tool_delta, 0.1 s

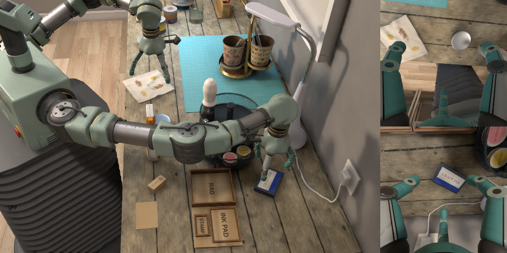R 257 938 804, 0 100 0, 46 0 89, 95, tips 0 -57 146, 48 27 147, -48 27 147. L -132 840 1182, 0 100 0, 65 0 -76, 142, tips 0 82 147, 71 -41 147, -71 -41 147. Base. Camera 1065, 0 69 72, 100 0 0

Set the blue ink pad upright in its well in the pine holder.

R497510544499500500503t500500501i502501500m498501500 L500500500 B500500500
